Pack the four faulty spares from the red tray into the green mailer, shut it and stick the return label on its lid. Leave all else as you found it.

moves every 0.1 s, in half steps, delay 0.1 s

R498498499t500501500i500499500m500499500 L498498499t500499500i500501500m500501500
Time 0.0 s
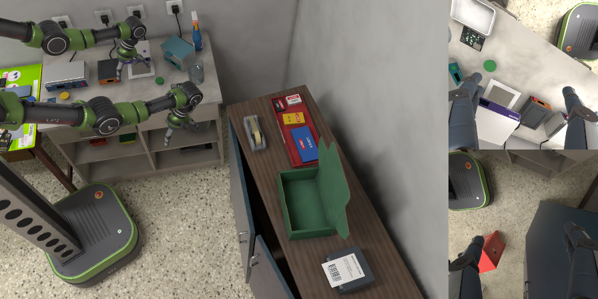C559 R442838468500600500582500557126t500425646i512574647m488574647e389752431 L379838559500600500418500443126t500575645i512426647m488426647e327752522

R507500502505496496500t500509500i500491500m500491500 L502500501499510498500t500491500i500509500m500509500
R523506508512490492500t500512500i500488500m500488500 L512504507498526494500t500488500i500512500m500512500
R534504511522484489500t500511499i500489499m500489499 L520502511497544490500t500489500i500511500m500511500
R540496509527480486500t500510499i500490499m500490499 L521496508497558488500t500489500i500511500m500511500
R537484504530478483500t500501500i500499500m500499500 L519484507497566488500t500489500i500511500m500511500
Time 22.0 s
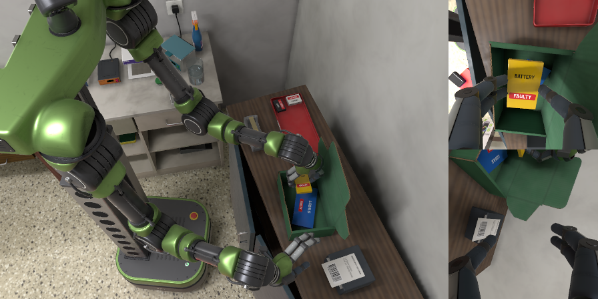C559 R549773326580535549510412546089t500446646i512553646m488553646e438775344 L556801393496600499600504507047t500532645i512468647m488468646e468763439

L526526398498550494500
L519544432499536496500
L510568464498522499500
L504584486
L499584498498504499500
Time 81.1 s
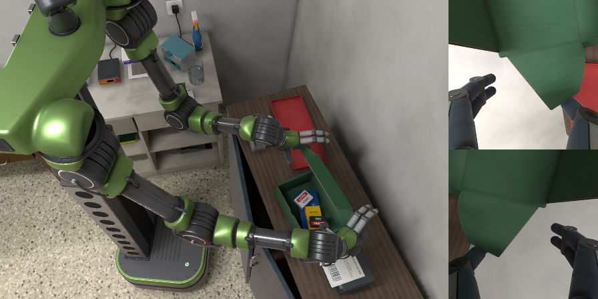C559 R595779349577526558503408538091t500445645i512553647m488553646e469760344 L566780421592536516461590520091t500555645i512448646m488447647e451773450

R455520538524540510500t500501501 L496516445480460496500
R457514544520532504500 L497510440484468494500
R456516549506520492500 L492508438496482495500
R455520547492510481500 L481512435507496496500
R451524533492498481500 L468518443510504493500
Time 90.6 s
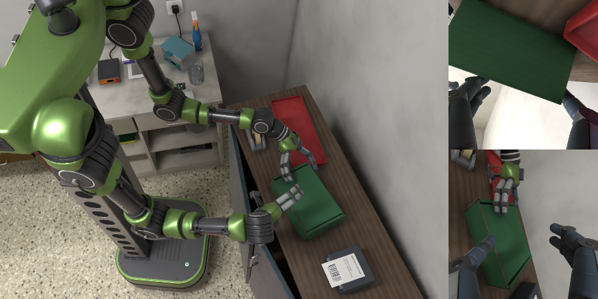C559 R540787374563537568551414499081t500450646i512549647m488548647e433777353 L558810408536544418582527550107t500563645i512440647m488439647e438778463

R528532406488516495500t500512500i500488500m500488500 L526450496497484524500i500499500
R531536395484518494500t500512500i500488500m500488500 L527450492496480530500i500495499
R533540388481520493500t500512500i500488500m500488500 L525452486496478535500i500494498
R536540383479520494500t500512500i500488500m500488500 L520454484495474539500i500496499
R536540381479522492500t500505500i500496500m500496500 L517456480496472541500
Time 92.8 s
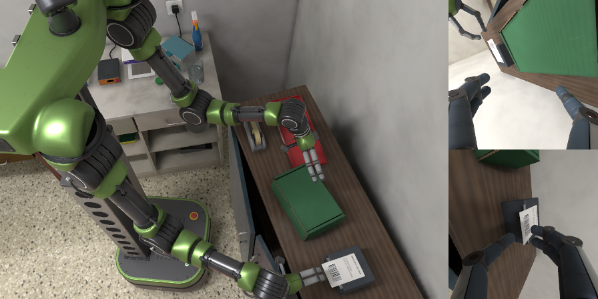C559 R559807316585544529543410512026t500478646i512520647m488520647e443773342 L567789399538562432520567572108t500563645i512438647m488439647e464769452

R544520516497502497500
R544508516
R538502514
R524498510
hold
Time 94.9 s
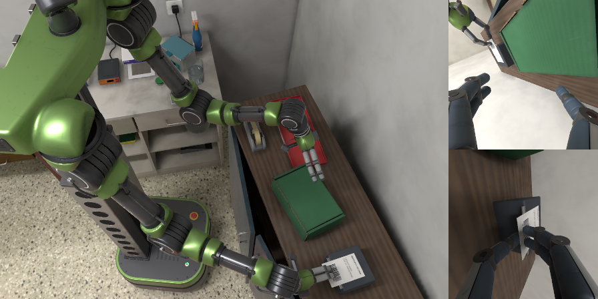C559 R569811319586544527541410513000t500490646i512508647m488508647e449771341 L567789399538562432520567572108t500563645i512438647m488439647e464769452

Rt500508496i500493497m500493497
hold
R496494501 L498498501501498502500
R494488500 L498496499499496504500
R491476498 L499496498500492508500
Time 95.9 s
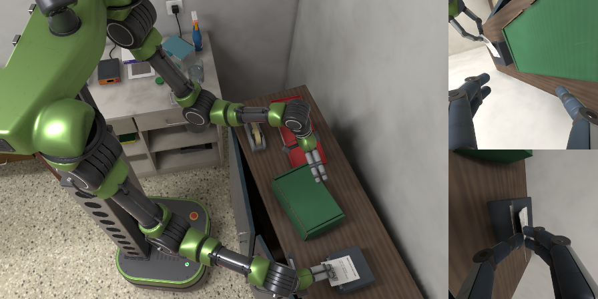C559 R566802318586544527542410513000t500494644i512507646m488507646e448771341 L568788398538565435508568573108t500563645i512438647m488439647e467767450

R474416526500498500500 L505494494501486516500
R478428559500496500500 L503494495499486517500
R479446592500494500500 L502494493499486517500
R480460615499492498500t500504499i500493497m500494497 L501494496500486515500
R480472629499492498500 L501494496500488515500
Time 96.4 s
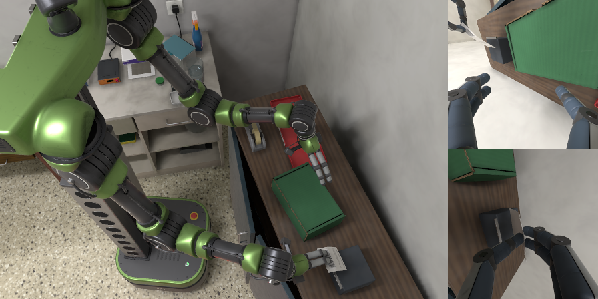C559 R562788327585544529542410514000t500494644i512507646m488507646e445773343 L569788396536570438493568573108t500563645i512438647m488439647e472764448

R480480637499490498500 L503492495500488515500
R480488642500490500500 L502494493500488515500
R480496644502490499500 L504494493500488515500
R480502644502490499500 L503496491500488513500
R480508644502490499500 L503494491500488513500
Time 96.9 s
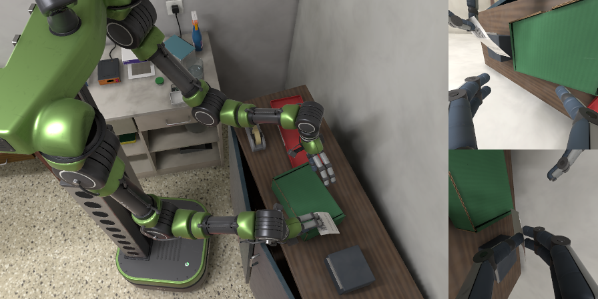C559 R559785354584544534540410517000t500493644i512506646m488506646e440775352 L569787395534573441480567572108t500563645i512438647m488439647e476760446

R480516637500490500500 L504494486500490513500
R480524629501490502500 L506496484499490511500
R478538602497492505500 L510498476499490511500
R480554565496494507500 L514502464498492509500
R479564529495498512500 L520506454496492507500
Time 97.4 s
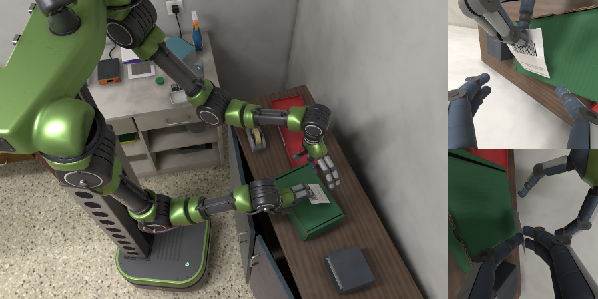C559 R555790380581545538541411520000t500493644i512506646m488506646e435776357 L571786391533576443469565570108t500563645i512438647m488439647e480756443

R476566503494498514500 L522510448495494506500
R475556493492500515500 L521520452495494504500
R479546492492500515500 L516534462494494502500
R484532494 L512542476494494502500
R491518498 L505544488
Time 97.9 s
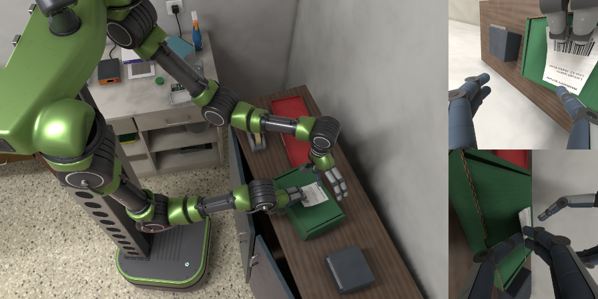C559 R551802380576554537549416524000t500493644i512506646m488506646e433777358 L576791382532575443464566566108t500563645i512438647m488439647e485750438

R496508501499500502500 L503538497499498502500
L500532500
L498522501501498502500
hold
R498498501 L496512501
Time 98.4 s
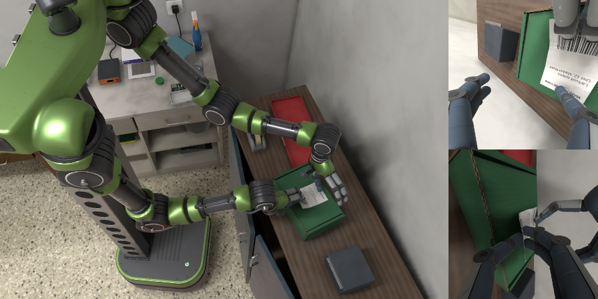C559 R550804380575556536550417524000t500493644i512506646m488506646e433777358 L577797381532575443462566565106t500561645i512438647m488439647e486749438

L498510501498500501500t500503500
Lt500504500
Lt500505500
hold
R500498500t500502499i500497498m500497499 L498510499t500506499
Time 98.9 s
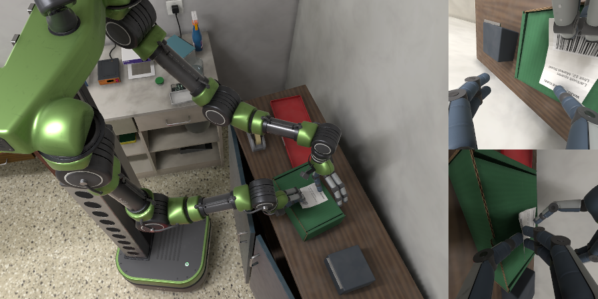C559 R550804380575556536550417524000t500493644i512506646m488506646e433777358 L576797381532576443461565565105t500560646i512438647m488439647e487748437

R501494502t500501500i500499500m500499500
R502492501t500498500i500502500m500502500 Lt500507499
R502490501t500497500i500503500m500503500
R502492501t500496500i500504500m500504500 Lt500508499
R500494500t500494500i500506500m500506500
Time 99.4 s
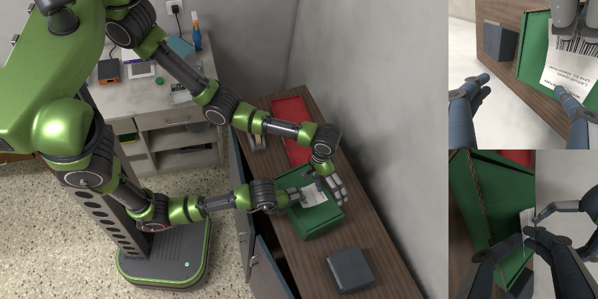C559 R551802381575556536550417524001t500491644i512509646m488508646e434777358 L577797381532576443461565565106t500561646i512438647m488439647e487748437

Rt500493501 Lt500508498
R498500499t500494501 Lt500508498
R496500499t500495501 Lt500509498
hold
R496500499m500501500 Lt500509497
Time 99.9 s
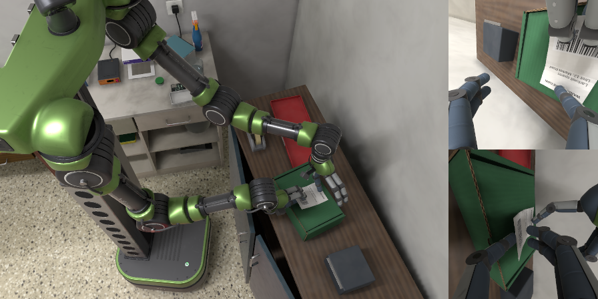C559 R551802380575556536550417524014t500482646i512514646m488514646e434777358 L577797381532576443461565565106t500561646i512438647m488439647e487748437

Lt500509497
R496500499
R496500499t500501500 Lt500510497
R495500497t500502500
R495500497
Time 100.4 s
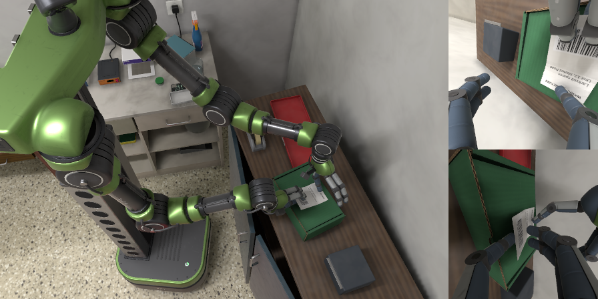C559 R550802380575556536550417524016t500481646i512514646m488514646e433777358 L577797381532576443461565565107t500562645i512438647m488439647e487748437

Rt500502499
R495500497t500502499 Lt500510498
hold
R493500498
Rt500502499
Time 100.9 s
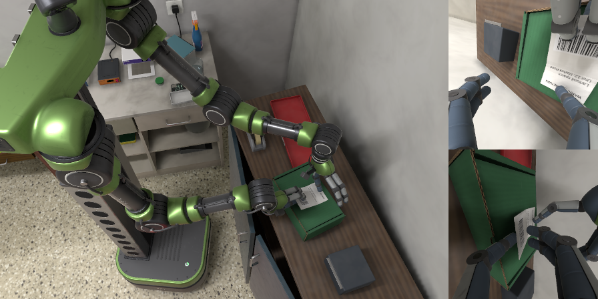C559 R550803380575556536550417524014t500483646i512514646m488514646e433777358 L577796381532576443461565565107t500562645i512438647m488439647e487748437

R493498498
Lt500510498
hold
Lt500511497
R496500499 L497514503
hold
Rt500501500
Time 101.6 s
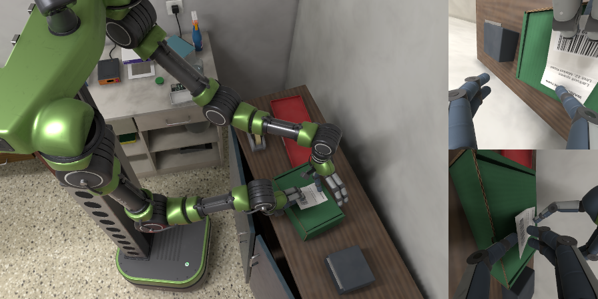C559 R549803380575555536550417524013t500484645i512514646m488514646e432777358 L577796381532576443461565565108t500563646i512438647m488439647e487748437

hold
hold
hold
Rt500499500
hold
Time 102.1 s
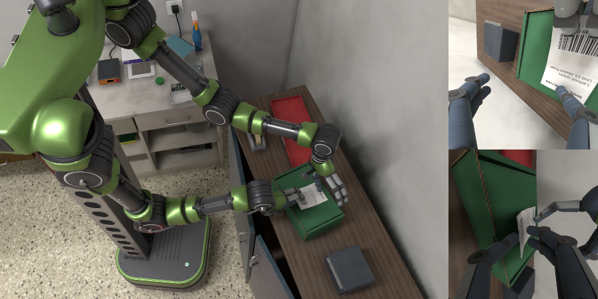C559 R549803379575556536550417524012t500485645i512514646m488514646e432777358 L577796381532576443462565565108t500563646i512438647m488439647e487748437

R501500502
hold
hold
R498498501 L497514503500500500500
R496498499 L496516501
R486498496 L496516501502502499500
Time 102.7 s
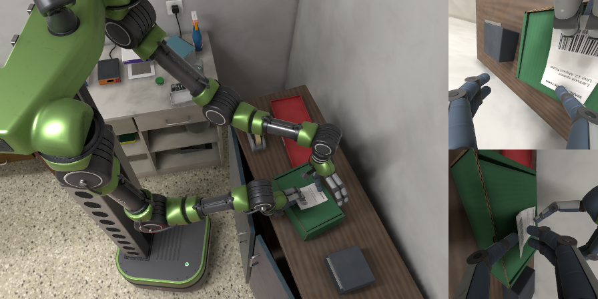C559 R549803380575556536550417524013t500484645i512514646m488514646e432777358 L577796381532576443461565565108t500563646i512438647m488439647e487748437

R479500492 L496516501504502499500
R466500485 L496516501504502499500
R459502481 L496516501504502499500
R454506478 L496516501504502499500
R452516479 L494516502
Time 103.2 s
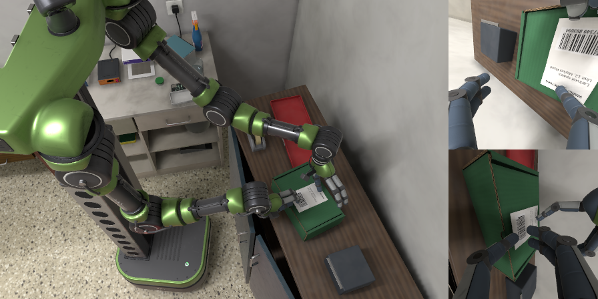C559 R544803377575556536550417524013t500484645i512514646m488514646e428778357 L577797380532578446462562568108t500563646i512438647m488439647e488746436

R462534484 L494516502501504498500
R474552491 L494516502501504498500
R489566497 L492514502501506496500
R498568501 L492514502501506496500
R501552502 L487514500
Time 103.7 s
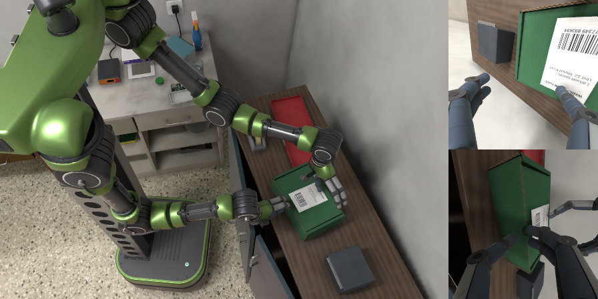C559 R538810374575556536550417524013t500484645i512514646m488514646e420779357 L576797380531579448464561571108t500563646i512438647m488439647e488746435

L480514497
L468514491497500503500
L456514486494498508500
L451512481492496509500t500509497
R501498502i500501501m500501501 L446512479491494511500
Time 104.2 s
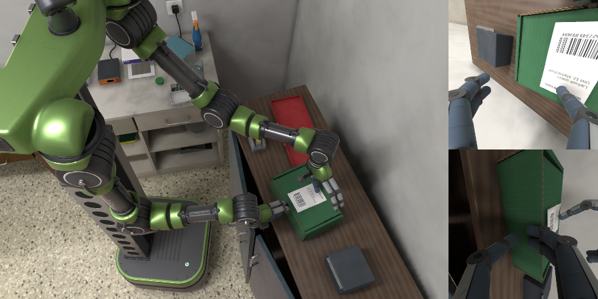C559 R538817374575556536550417524013t500484645i512514646m488514646e419779357 L573797378531580448465560572109t500565645i512438647m488439647e485748434

L443512477489494512500t500507498
L441512476487494512500
L439514476485492513500t500505499
L439512478484492511500
Ri500502500m500502501 L446510481484494509500t500504499
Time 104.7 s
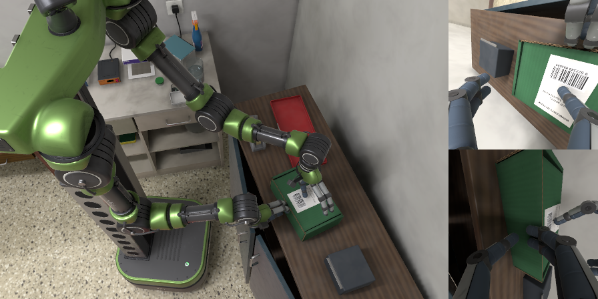C559 R538816374575556536550417524012t500484645i512513647m488513646e419779357 L563797374527579445459561568111t500566644i512438647m488439647e480753435

L454508485485498505500t500504499
Ri500503500 L468498491487500500500t500504499
R498500501m500503501 L482486497494504493500t500504500
R488496495 L496474501499506490500t500503500
R479492492i500502501m500503501 L504464505503506489500t500501500
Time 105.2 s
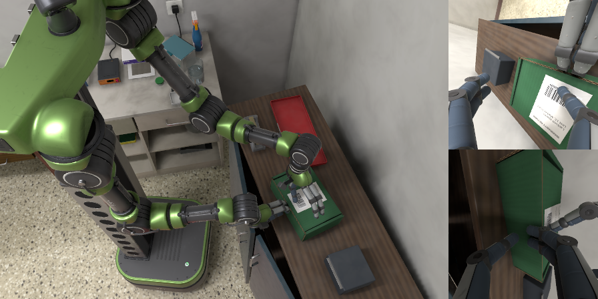C559 R538816374575556536550417524013t500484645i512514646m488514646e419779357 L556797371526576441456564563112t500567645i512438647m488439647e475758436

R479492492i500500501m500501500 L504468505t500496501
R484494494i500499500m500499499 Lt500495501
hold
Rm500499500 L499496502499500498500
hold
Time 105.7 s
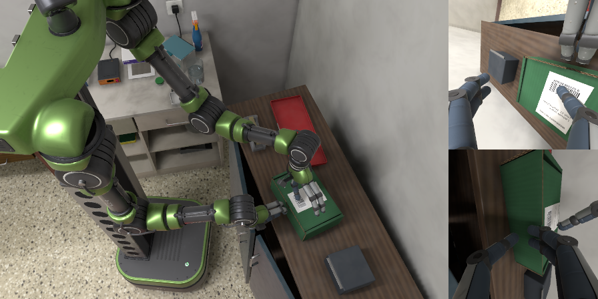C559 R535815373575556536550417524014t500484645i512515647m488515646e416779357 L556792371528576441461565565109t500564645i512438647m488439647e475758436

hold
hold
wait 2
R494498502
hold
hold
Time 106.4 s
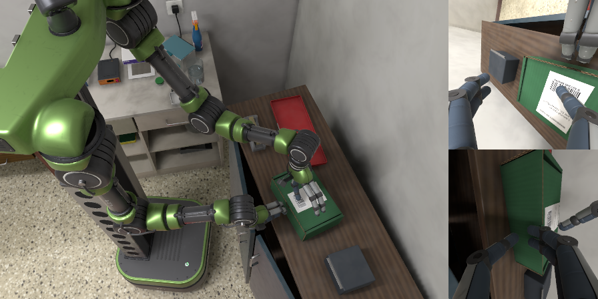C559 R535815373575556536550417524014t500484645i512515647m488515647e416779357 L557792371529575441462566565108t500564645i512438647m488439647e475758436

hold
hold
R490486486t500491500i500508500m500509500 L484486517493502492500
R481472470500502500500t500483500i500517500m500517500 L469472536487502485500
R470456455498502499500t500484500i500517500m500517500 L453458554483502478500
R463446446498504499500 L442448565480502475500
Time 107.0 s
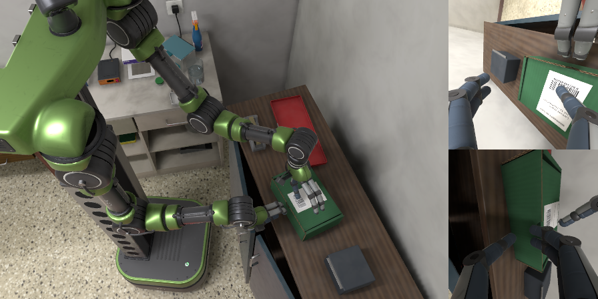C559 R534814371575556536550417524028t500476645i512522647m488522647e415779357 L555791373531573439464569563108t500564645i512438647m488439647e472761438

R460442443497504497500 L436442571480500475500
R461442441497506497500 L434440574480500475500
R464446444t500499500 L437444569483500478500
R468454449498504499500 L445450560486500481500
R477468465 L462466541490500488500
